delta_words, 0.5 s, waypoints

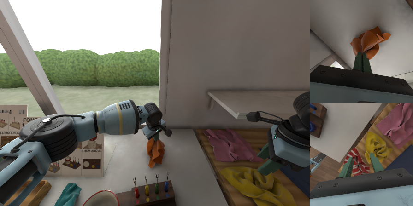R 340 319 195, 0 100 10, 63 -8 78, 49. L 8 450 412, 9 97 22, -79 21 -58, 2. Base. Head 0 29. Camera 577, 0 48 88, 100 0 0

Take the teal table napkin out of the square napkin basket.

R right 0 L left 34 down 56 away 44 tipaway 3 open 2 B500500500 E501500
